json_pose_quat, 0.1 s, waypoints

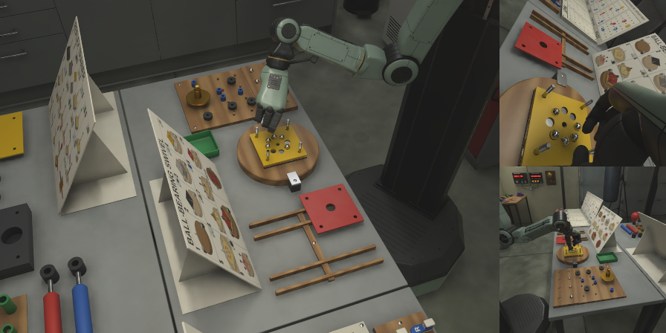R 468 -274 77, 7 -12 -99, 86 52 0, 10, tips 22 36 128, 23 77 131, 8 52 90, -13 49 80. Base. Camera 1275 382 1071, -49 -45 -75, -67 75 -2
{"arm": {"position": [0.468, -0.274, 0.077], "rotation": [0.059, 0.490, 0.869, -0.033], "gripper": 0.010, "thumb": [0.022, 0.036, 0.128], "index": [0.023, 0.077, 0.131], "middle": [0.008, 0.052, 0.090], "ring": [-0.013, 0.049, 0.080]}, "base": [0.000, 0.000, 0.000]}

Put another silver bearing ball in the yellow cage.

{"arm": {"position": [0.450, -0.295, 0.086], "rotation": [0.048, 0.550, 0.833, -0.033], "thumb": [0.022, 0.035, 0.128], "index": [0.023, 0.078, 0.131]}, "base": [0.000, 0.000, 0.001]}
